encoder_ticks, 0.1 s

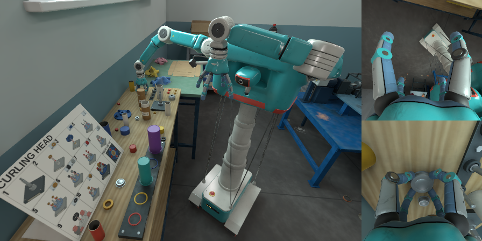R joints 31 100 -97 68 -34 40 45, 173 -763 15, 1 1 -100, 16 99 2, 42, tips 0 -27 123, 28 0 123, 0 28 122, -28 0 123. L joints 106 23 -66 78 -76 100 -10, 418 -23 356, 0 0 -100, 0 -100 0, 126, tips 0 73 123, 73 0 123, 0 -73 123, -73 0 123. Torso joints 529. Base. Camera 1002 286 663, -64 -51 -57, -63 77 2
2397,3190,943,2818,1663,2508,2559,42,0,-27,123,28,0,123,0,28,122,-28,0,123,3249,2306,1296,2939,1189,3190,1934,126,0,73,123,73,0,123,0,-73,123,-73,0,123,529,0,0,2048

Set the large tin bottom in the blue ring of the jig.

2416,3230,948,2852,1634,2525,2580,27,0,-21,121,19,0,120,0,19,120,-18,0,120,3249,2306,1296,2940,1189,3190,1934,126,0,73,123,73,0,123,0,-73,123,-73,0,123,529,0,0,2048
